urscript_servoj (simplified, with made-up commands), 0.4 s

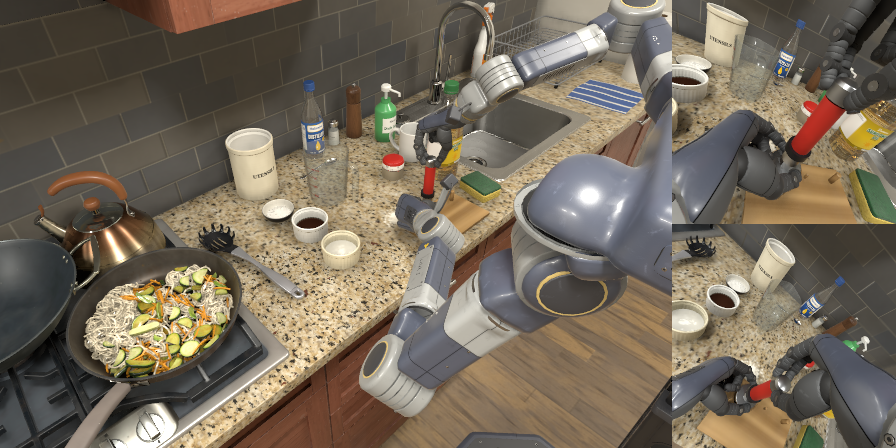R joints 38 102 -97 108 64 -65 73, 502 -97 201, 0 0 -100, 99 12 0, 15, tips 14 32 124, 25 60 125, 5 63 125, -10 41 57, -21 40 52. L joints 36 33 -95 94 -13 -35 122, 504 -93 79, 23 -84 -49, -97 -26 -1, 16, tips 18 -25 125, 16 -69 125, 6 -43 73, -10 -40 65, -22 -39 59. Torso joints 695. Base. Camera -38 622 759, 60 -48 -64, -66 -75 -4
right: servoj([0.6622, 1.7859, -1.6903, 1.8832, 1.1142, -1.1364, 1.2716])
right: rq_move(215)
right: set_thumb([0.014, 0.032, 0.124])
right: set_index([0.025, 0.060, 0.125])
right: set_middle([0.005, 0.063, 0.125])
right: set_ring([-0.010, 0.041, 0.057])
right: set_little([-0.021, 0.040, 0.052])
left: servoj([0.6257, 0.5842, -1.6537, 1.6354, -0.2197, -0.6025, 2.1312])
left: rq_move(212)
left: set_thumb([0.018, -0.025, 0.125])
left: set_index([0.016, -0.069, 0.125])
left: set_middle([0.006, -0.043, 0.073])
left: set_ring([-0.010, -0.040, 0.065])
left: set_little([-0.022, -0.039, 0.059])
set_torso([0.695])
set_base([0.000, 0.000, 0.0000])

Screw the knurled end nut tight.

right: servoj([0.3279, 1.7802, -1.7239, 1.6717, 1.1934, -1.7039, 2.0569])
right: rq_move(254)
right: set_thumb([0.018, 0.059, 0.113])
right: set_index([0.021, 0.046, 0.120])
right: set_middle([0.005, 0.049, 0.119])
right: set_ring([-0.010, 0.042, 0.056])
right: set_little([-0.021, 0.042, 0.051])
left: servoj([0.6204, 0.5828, -1.6522, 1.6253, -0.2189, -0.6042, 2.1319])
left: rq_move(211)
left: set_thumb([0.015, -0.025, 0.124])
left: set_index([0.015, -0.070, 0.125])
left: set_middle([0.006, -0.043, 0.072])
left: set_ring([-0.010, -0.040, 0.064])
left: set_little([-0.021, -0.039, 0.059])
